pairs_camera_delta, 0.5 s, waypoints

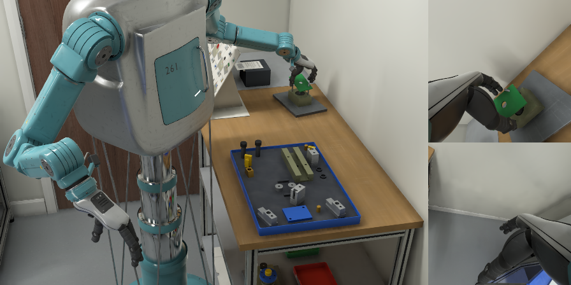R -206 222 1169, 1 85 52, 84 28 -47, 96, tips 15 -12 123, 21 106 124, 4 106 125. L 344 -243 2187, -7 67 74, -91 25 -32, 70, tips 15 -4 124, 24 -89 126, 6 -89 125. Base. Camera 1888, -1 -85 -52

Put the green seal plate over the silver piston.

R: position x=+0 y=+0 z=+0 | L: position x=+0 y=+3 z=+4 rotation rx=+0.0 ry=+0.1 rz=+0.0 grip=-9 thumb thumb_x=+0 thumb_y=-5 thumb_z=+0 index index_x=+0 index_y=+4 index_z=+0 middle middle_x=+0 middle_y=+5 middle_z=+0
